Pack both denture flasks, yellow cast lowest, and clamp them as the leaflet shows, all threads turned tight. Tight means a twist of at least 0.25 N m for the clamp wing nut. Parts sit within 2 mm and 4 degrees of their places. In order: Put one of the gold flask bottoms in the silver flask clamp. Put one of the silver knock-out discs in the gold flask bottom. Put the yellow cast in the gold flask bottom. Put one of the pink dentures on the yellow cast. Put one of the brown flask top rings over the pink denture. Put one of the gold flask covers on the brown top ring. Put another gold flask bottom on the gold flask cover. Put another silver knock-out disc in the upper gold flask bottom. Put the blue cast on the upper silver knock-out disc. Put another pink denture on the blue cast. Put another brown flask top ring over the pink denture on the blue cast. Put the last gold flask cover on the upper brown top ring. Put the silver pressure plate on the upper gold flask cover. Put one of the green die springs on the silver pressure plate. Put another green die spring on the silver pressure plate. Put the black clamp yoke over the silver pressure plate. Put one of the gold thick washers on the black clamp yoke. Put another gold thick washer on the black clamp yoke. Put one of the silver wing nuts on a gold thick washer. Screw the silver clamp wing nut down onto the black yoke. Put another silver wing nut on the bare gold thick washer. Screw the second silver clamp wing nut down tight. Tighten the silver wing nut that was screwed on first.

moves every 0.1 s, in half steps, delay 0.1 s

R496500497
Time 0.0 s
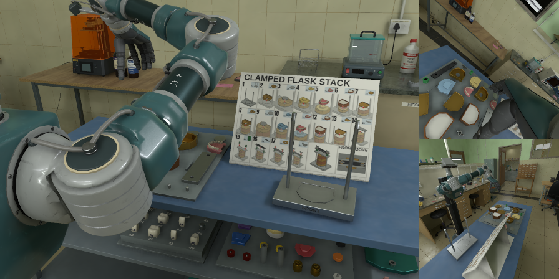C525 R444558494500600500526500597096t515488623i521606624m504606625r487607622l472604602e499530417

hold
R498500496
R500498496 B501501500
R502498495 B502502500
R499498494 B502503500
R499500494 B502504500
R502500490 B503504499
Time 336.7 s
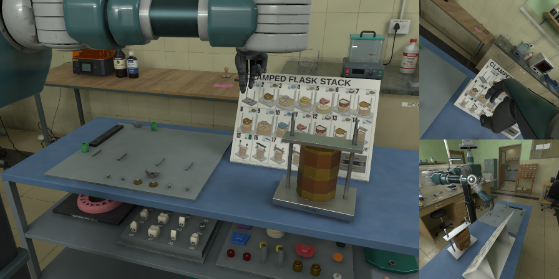C525 R520570497499600500534501594036t515521624i523572625m506572626r490540566l478539560e523515389

R415520577e507500594
R415520577500496500500
R415520577500496500500
R414518579
R414520579503498499500
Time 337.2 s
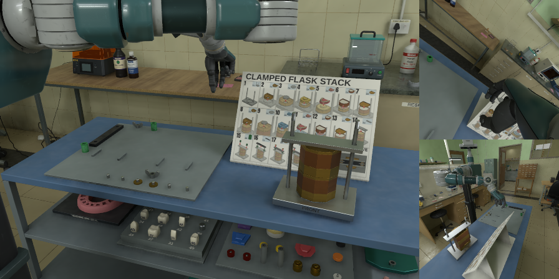C525 R500576517499600500531500595037t515521624i524573625m506573625r490540566l478539560e524516414

R414518579503496499500
R415520577500496500500e468508600
R415520577500496500500
R414518579
R412518578
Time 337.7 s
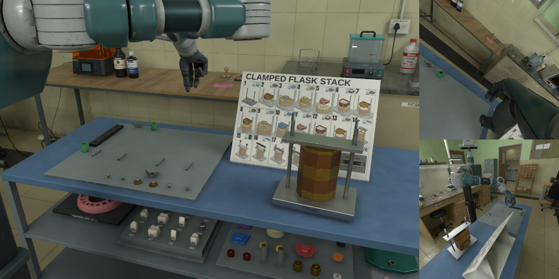C525 R479581537499600500528500596037t515521624i524573625m506573625r490540566l478539560e517519441

R415518577503496499500
R415518577e436512585
R415520577502496501500
R414518579
R415520577500496500500
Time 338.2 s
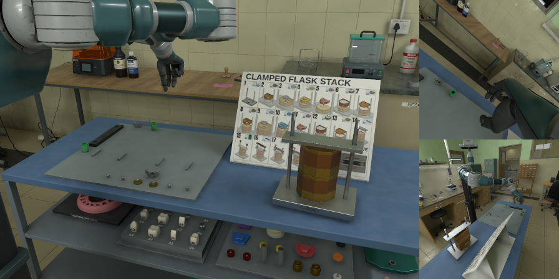C525 R458586557499600500525500597037t515521624i524573625m506573625r490540566l478539560e501522463

R416518575
R428516563503496499500e415516557
R445512547503498499500e432510541
R471504524e460504523
hold
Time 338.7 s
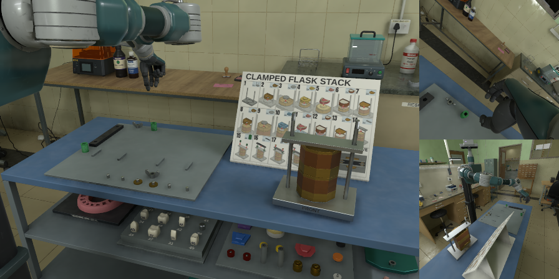C525 R441590574499600500523500597037t515521624i524573625m506573625r490540566l478539560e481526479

R500498500
hold
hold
R496502498
R496512498e497516501
